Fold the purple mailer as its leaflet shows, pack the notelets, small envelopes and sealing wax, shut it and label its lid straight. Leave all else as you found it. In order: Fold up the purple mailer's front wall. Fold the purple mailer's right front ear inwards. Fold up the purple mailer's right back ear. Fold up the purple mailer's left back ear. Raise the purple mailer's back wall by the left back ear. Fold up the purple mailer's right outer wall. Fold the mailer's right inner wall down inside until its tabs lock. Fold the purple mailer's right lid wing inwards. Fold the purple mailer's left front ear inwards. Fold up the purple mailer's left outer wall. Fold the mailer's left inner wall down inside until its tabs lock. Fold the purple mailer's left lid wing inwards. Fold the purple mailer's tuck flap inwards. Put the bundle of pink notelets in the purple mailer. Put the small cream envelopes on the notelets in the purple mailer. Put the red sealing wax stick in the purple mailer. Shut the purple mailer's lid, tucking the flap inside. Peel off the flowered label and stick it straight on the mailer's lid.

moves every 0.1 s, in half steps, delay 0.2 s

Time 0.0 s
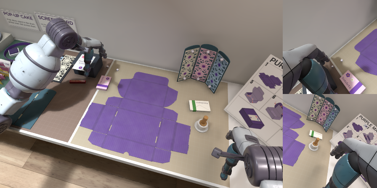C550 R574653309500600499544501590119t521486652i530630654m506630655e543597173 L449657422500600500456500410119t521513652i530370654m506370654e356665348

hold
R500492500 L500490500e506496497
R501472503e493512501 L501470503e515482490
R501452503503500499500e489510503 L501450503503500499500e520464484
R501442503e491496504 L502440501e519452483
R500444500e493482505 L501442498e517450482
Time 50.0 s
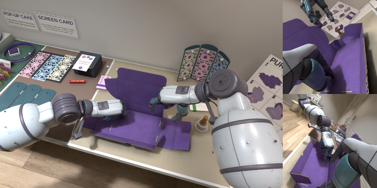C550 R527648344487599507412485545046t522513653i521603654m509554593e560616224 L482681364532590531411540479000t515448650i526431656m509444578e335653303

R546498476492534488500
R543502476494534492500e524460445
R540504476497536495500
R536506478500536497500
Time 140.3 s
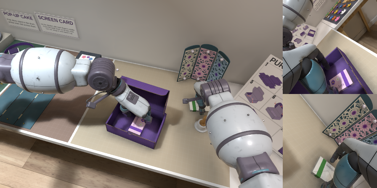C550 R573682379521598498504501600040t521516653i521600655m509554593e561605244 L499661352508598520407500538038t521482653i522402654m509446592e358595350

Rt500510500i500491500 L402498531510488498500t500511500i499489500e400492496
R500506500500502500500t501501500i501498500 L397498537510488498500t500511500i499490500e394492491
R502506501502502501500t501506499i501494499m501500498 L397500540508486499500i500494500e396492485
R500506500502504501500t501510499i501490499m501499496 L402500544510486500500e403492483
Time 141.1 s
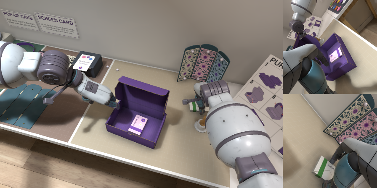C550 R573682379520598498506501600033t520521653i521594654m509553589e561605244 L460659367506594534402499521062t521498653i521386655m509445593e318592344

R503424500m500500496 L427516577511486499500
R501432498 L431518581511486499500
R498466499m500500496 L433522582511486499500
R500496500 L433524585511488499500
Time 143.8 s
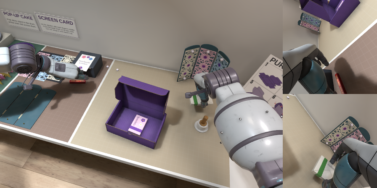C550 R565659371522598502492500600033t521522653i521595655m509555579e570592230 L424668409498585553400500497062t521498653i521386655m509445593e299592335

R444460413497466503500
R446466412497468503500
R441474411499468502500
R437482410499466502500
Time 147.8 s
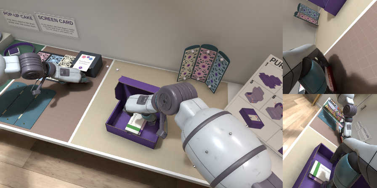C550 R509656342508598518416497554040t522516653i521600655m509554592e572591223 L422682416497585553400501492055t519495653i521393654m508445593e304600335

R585476453499534507500 L500506500500504500500t502494500i500506500
R585474453499536507500 L500506500499504502500t503498500i501504500
R586474452499536507500 L500502500t503493500i502508500m500500497
R586474452499534507500 L501492493t502488500i502512500m500501496
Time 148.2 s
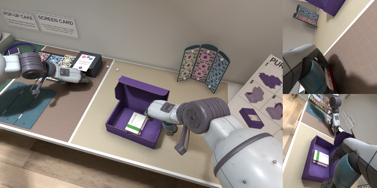C550 R524652333507599515430494572040t522516653i521600655m509554592e576578204 L423682416497585553400500495051t519491653i520394654m509445593e304599336

R582476453499532507500 L500478484i502513500
R566478464499528507500 L499456473t500486500i501514500m500500496e478478498
R547482474499520504500 L499440466m500500496
R525494485499510502500 L502442466m500500496
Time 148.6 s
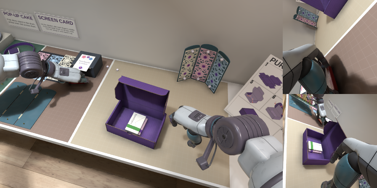C550 R541646324505599513449491586040t522516653i521600655m509554592e576564190 L423677413497585553400500495050t521491653i521396654m509446588e301596335

R509500495 L502456473m500500496
L501476486
L501492496m500500496
L500500500
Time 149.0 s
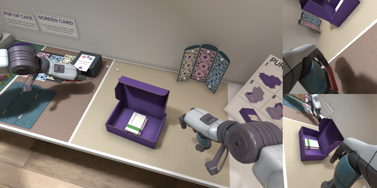C550 R544645322505599513453491588040t522516653i521600655m509554592e576561187 L423667408497585553400500495049t520490653i521395655m509446583e297593334

Lm500499497
hold
hold
L521494478500504500500
L541490453499508502500
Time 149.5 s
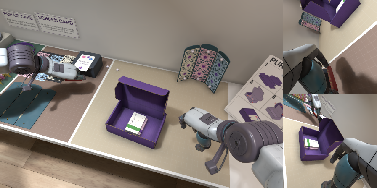C550 R544645322505599513453491588040t522516653i521600655m509554592e576561187 L423667408497585553400500495050t520490653i521395655m509445580e297593334

L559486434497512500500
L566484425497514500500
L569484419496514502500e531502515
L567484421496514502500e534500518
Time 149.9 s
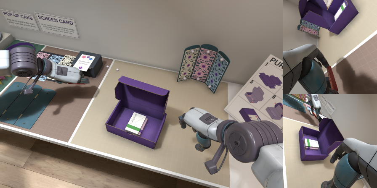C550 R544645322505599513453491588040t522516653i521600655m509554592e576561187 L432665397501586552400500502050t520490653i521395655m509445580e301594336

L571484423496514499500e537504518
L571486423496514499500
L574486426497514500500
L575486430496514502500
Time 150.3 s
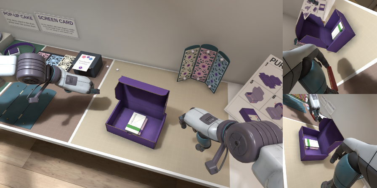C550 R544645322505599513453491588040t522516653i521600655m509554592e576561187 L447662380505587549401500512050t520490653i521395655m509445580e309596340

L582490435494516501500
L587490442496516499500t499486500i502514500m500499499e572504523
L590494447496514499500e580504522
L593496452497514500500e587504520
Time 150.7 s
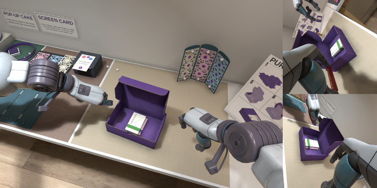C550 R544645322505599513453491588040t522516653i521600655m509554592e576561187 L464659366510588546403499523050t520490653i521395655m509445580e323598344

L595500459497514500500e591504518
L596506462497514500500
L591520471497512500500
L579536482497512500500
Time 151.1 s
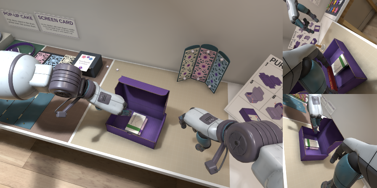C550 R544645322505599512453491588040t522516653i521600655m509554592e576561187 L484659356514589543405500532050t519490653i522395655m509444579e342599348

L551556501
L523564516498502499500
L504556517t502486499i501514499
L500536510t502490500i501510500
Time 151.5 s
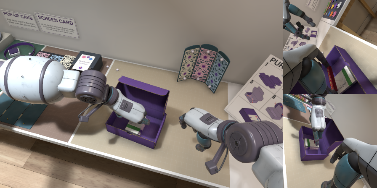C550 R544645322505599513453491588040t522516653i521600655m509554592e576561187 L499668353516590540408499538050t519490653i522395655m509444579e355603347

Lt500497500i500504500
Lt499500500i500499500
L500498500t499500500
L500498500t499501500i500499500
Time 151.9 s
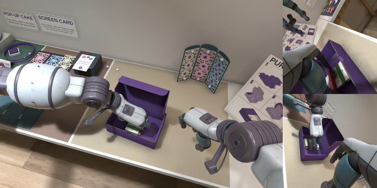C550 R544645322505599513453491588040t522516653i521600655m509554592e576561187 L499674355517590540408500538051t519491653i522395655m509444579e355606346

Lt500501500i500499500
Lt500503500i500497500
Lt500503500i500497500
Lt500502500m500500501
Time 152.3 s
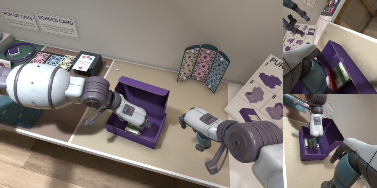C550 R544645322505599513453491588040t522516653i521600655m509554592e576561187 L499674355517590540408500538054t518493653i522393655m509444579e355605346

R499496504500502500500t500498500i500501500 L498496499t502501500m500501506
R492482519499510502500t500497500i500503500 L498476496i500499500m500502509
R482464537496520502500 L496456492t502500500m500502509e492476509
R473448555493528502500t500498500 L495448491m500500507e491472511
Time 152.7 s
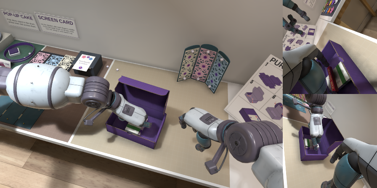C550 R544645322505599512455491589041t522516653i521600655m509554592e576562188 L499673355517590540408500538057t519495653i522390655m509445582e355605346

R467440569492536504500 L493454489t501500500m500500505e492476509
R459440575492538504500 L494462485e492484506
R455442577490538502500e498554597 L493468484500498500500t501498500i500501500m500500502e489490504
R446452575490538502500 L482480488497488495500t501494500i500504500e474512494
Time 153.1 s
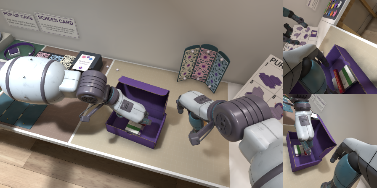C550 R538634334504600506475495597044t522513653i521603655m509554592e577572201 L498663352517590540408500538057t521495653i522390655m509446591e353600348

R438460573492540504500 L468488495496476489500t501491500i500508500e456532484
R427474570492540504500 L457492496493468486500t500489500i500510500
R421480568490538502500 L454488496494466485500t500489500i500511500
R418488565490538502500 L454492499494464485500t500490500i500511500
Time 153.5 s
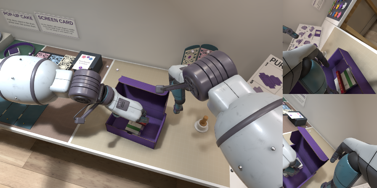C550 R526625350501600498504502600044t522513653i521603655m509554592e574583225 L493659350516590540404505527047t522488653i522395655m509446592e345605345

R421492562492536501500 L456494500493464484500t500491500i501511500
R433496551493530502500 L456494500493464484500t500491500i501511500
R448496538494522501500e464512579 L455494502494464485500t500492500i501506500
R472498518497512500500 L455496502494464485500t500498500i500504500
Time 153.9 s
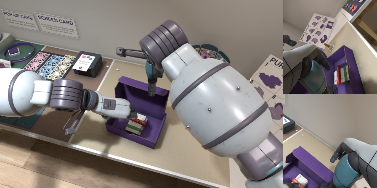C550 R510622363497600492530508595044t522513653i521603655m509554592e564592251 L483657350516591539402517501029t522476653i522409655m509446592e333617337

R491498505 L456496503494464485500t500498500
L457500506493464486500i500504499
L457498509495464488500t500495499i501507499m500500498
L457500511496464486500t500498500i500499500m500500501e475538458
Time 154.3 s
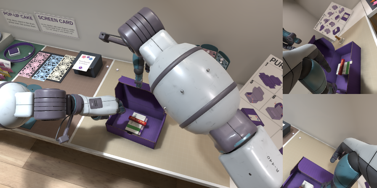C550 R505622366496599490538510592044t522513653i521603655m509554592e562592256 L473656351516591538409529471021t522471653i523415655m509446592e325628327

L457502514494464485500i500498500m500500501
L459500518494464485500
L461502520494464485500
L464504522494464485500
